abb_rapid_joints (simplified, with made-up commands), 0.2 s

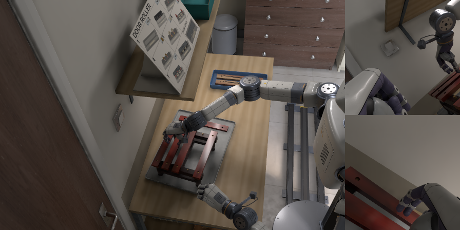R joints 78 26 -77 70 38 -73 66, 749 -181 153, 10 -3 -99, 94 -32 10, 38, tips 15 20 124, 24 72 125, 6 74 125, -10 40 59, -22 41 53. L joints 42 54 -49 113 -146 16 -149, 607 122 222, 58 -47 -67, -52 42 -74, 0, tips 21 -44 81, 18 -48 124, 6 -44 74, -10 -40 66, -22 -38 59. Torso joints 684. Base. Camera 561 825 1504, 11 -65 -75, -99 -5 -10
T_ROB_R: MoveAbsJ [77.6,26.0,-76.8,70.2,38.3,-73.5,66.2], v10, fine, tool0;
T_ROB_R: g_MoveTo 37.9;
T_ROB_R: Set_thumb [15.1,20.2,124.2];
T_ROB_R: Set_index [24.0,72.3,125.3];
T_ROB_R: Set_middle [6.2,74.0,125.4];
T_ROB_R: Set_ring [-9.9,39.9,59.1];
T_ROB_R: Set_little [-22.1,41.2,53.5];
T_ROB_L: MoveAbsJ [42.0,53.8,-49.5,112.9,-146.2,16.3,-148.6], v10, fine, tool0;
T_ROB_L: g_MoveTo 0.0;
T_ROB_L: Set_thumb [21.2,-43.9,80.5];
T_ROB_L: Set_index [17.6,-47.7,124.4];
T_ROB_L: Set_middle [6.2,-43.7,74.2];
T_ROB_L: Set_ring [-10.0,-40.2,66.1];
T_ROB_L: Set_little [-21.8,-38.4,59.4];
Set_torso [684.4];
Set_base [0.0,0.0,0.0];

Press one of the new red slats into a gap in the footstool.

T_ROB_R: MoveAbsJ [76.5,27.4,-78.7,74.4,28.8,-71.5,72.3], v100, fine, tool0;
T_ROB_R: Set_thumb [15.3,19.8,124.2];
T_ROB_R: Set_index [24.0,73.0,125.3];
T_ROB_R: Set_middle [6.1,73.7,125.4];
T_ROB_R: Set_ring [-9.9,39.9,62.2];
T_ROB_R: Set_little [-21.1,39.2,58.5];
T_ROB_L: MoveAbsJ [42.0,53.8,-49.4,113.0,-146.2,16.3,-148.6], v10, fine, tool0;
T_ROB_L: Set_thumb [21.2,-44.6,80.4];
T_ROB_L: Set_middle [5.7,-43.3,74.1];
T_ROB_L: Set_ring [-10.0,-40.2,66.0];
T_ROB_L: Set_little [-22.3,-38.1,60.2];
